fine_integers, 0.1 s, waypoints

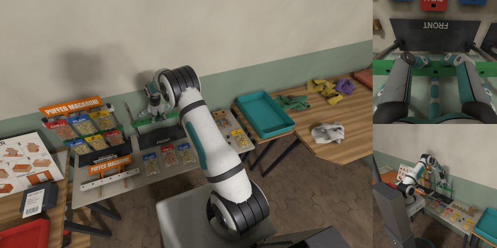R 716 106 189, 10 0 -99, 79 60 8, 91, tips 0 -28 146, 28 -7 146, 69 95 130, -9 12 150, -112 -36 129. Base. Camera 14 163 1007, 57 -20 -79, -33 -94 0
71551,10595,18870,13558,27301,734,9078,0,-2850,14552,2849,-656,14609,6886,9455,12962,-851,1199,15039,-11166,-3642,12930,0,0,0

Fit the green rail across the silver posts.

71509,10557,18842,13669,27237,618,11002,0,-4868,14462,4416,-1298,14504,6863,9415,13021,-1574,2227,15034,-11239,-3723,12943,52,-70,2
